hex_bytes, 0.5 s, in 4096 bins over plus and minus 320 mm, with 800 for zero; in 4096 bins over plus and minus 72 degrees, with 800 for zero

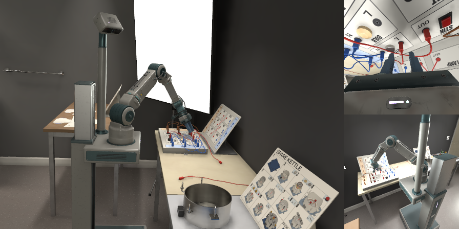R 181 580 1992, 51 83 -23, 42 0 91, 36. Base. Camera 683, 2 23 97, 100 -7 0

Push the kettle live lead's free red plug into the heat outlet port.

7067847307AEA0C742ACA800800800
